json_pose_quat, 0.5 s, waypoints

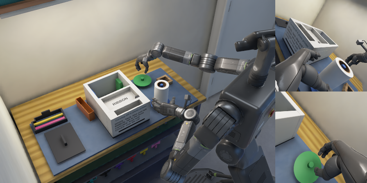R 704 -97 126, 0 0 -100, 100 8 0, 36, tips 15 21 124, 24 72 125, 6 72 125, -10 40 66, -21 39 60. L 413 41 154, 73 -61 -30, -64 -77 0, 96, tips 15 12 123, 21 -106 124, 4 -106 125, -13 -107 122, -28 -104 102. Base. Camera -230 920 1222, 51 -53 -68, -73 -69 -1
{"right": {"position": [0.704, -0.097, 0.126], "rotation": [0.001, -0.680, -0.733, 0.001], "gripper": 0.036, "thumb": [0.015, 0.021, 0.124], "index": [0.024, 0.072, 0.125], "middle": [0.006, 0.072, 0.125], "ring": [-0.010, 0.040, 0.066], "little": [-0.021, 0.039, 0.060]}, "left": {"position": [0.413, 0.041, 0.154], "rotation": [0.199, 0.759, -0.275, 0.555], "gripper": 0.096, "thumb": [0.015, 0.012, 0.123], "index": [0.021, -0.106, 0.124], "middle": [0.004, -0.106, 0.125], "ring": [-0.013, -0.107, 0.122], "little": [-0.028, -0.104, 0.102]}, "base": [0.000, 0.000, 0.000]}

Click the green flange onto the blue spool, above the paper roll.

{"right": {"position": [0.704, -0.097, 0.060], "rotation": [0.000, -0.680, -0.734, 0.001], "index": [0.023, 0.072, 0.125], "middle": [0.006, 0.073, 0.125], "ring": [-0.010, 0.041, 0.066]}, "left": {"position": [0.475, -0.009, 0.127], "rotation": [0.198, 0.760, -0.275, 0.555]}}
